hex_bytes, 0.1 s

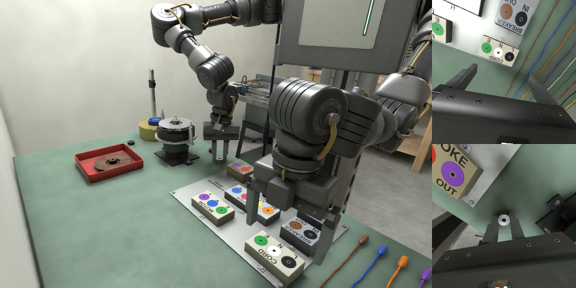R 24 379 755, 0 100 0, -99 0 -10, 23. L 118 294 318, 0 100 0, 74 0 -67, 110. Base. Camera 1253, 1 40 92, 100 -3 0

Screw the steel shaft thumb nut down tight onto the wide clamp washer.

8017FF7EE800800800FF4800800800800800800000800800800
